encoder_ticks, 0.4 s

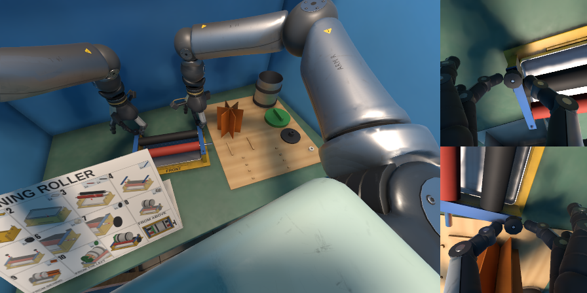R joints 106 27 -114 85 -73 14 143, 604 -173 921, 4 2 -100, 100 8 4, 31, tips 0 -26 145, 23 81 143, 0 23 146, -23 82 143. L joints 110 -1 -135 60 -60 36 -154, 670 78 920, 3 5 -100, -60 -80 -6, 31, tips 0 25 144, 23 -81 143, 0 -23 146, -23 -82 143. Torso joints 697. Base. Head -27 54. Camera 122 -34 1414, 53 -27 -81, -45 -89 0
3259,2360,756,3020,1218,2212,3675,31,0,-26,145,23,81,143,0,23,146,-23,82,143,3301,2035,509,2729,1368,2462,299,31,0,25,144,23,-81,143,0,-23,146,-23,-82,143,697,0,0,2048,1744,2659

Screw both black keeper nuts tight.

3265,2363,748,3023,1231,2219,3580,36,0,-28,145,23,100,131,0,26,147,-23,100,131,3291,2036,526,2713,1340,2454,374,35,0,26,144,23,-101,130,0,-26,146,-23,-101,130,697,0,0,2048,1744,2659
